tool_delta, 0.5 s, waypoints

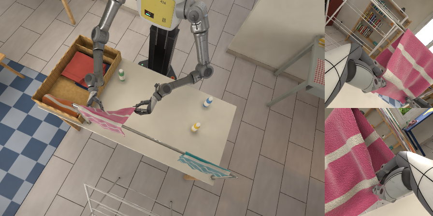R -270 1218 408, 73 24 -64, -65 -5 -76, 2, tips 18 44 133, 25 61 135, 6 63 135, -11 58 132. L -54 1163 417, -97 24 -11, -12 -1 99, 0, tips 17 -41 135, 24 -55 136, 5 -56 137, -11 -51 131. Base. Camera 2218, 10 93 34, 99 -10 0

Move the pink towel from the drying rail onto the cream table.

R502490487497500502498t503527487i497483493m500490496r500499500 L500500500t505464483i496520491m500513493 B500500500
